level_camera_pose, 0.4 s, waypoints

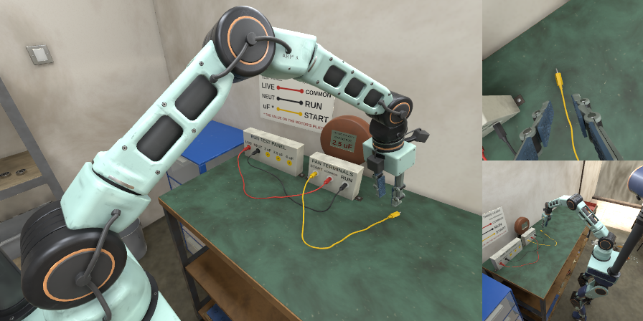R 379 446 530, 29 95 12, 41 -1 -91, 35. Base. Camera 558, -4 50 86, 100 7 0
R595611383529595512541499409035 B500500500

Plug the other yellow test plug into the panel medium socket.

R605621387532594512539499408035
